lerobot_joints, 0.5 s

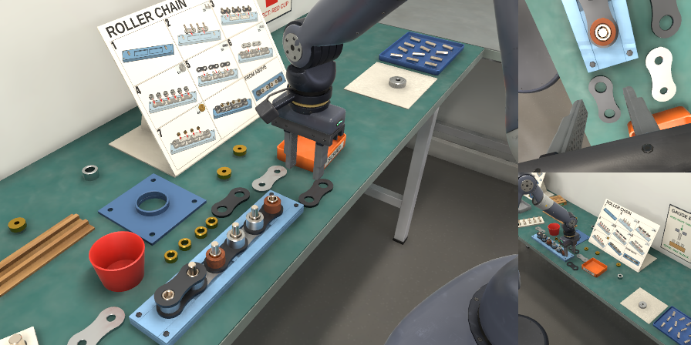R joints -1 39 96 0 45 73, 483 10 80, -1 0 -100, 95 32 0, 44. Torso joints 505. Base. Camera -37 472 593, 65 -46 -61, -58 -82 0
{"j1.pos": -1.3, "j2.pos": 39.1, "j3.pos": 95.7, "j4.pos": 0.3, "j5.pos": 45.5, "j6.pos": 72.5, "grip.pos": 40, "t1.pos": 505.1, "forward.pos": 0.0, "left.pos": 0.0, "turn_left.pos": 0.0}

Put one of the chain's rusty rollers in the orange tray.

{"j1.pos": -10.8, "j2.pos": 43.5, "j3.pos": 95.4, "j4.pos": 0.2, "j5.pos": 41.5, "j6.pos": 81.8, "grip.pos": 38, "t1.pos": 505.1, "forward.pos": 0.0, "left.pos": 0.0, "turn_left.pos": 0.0}
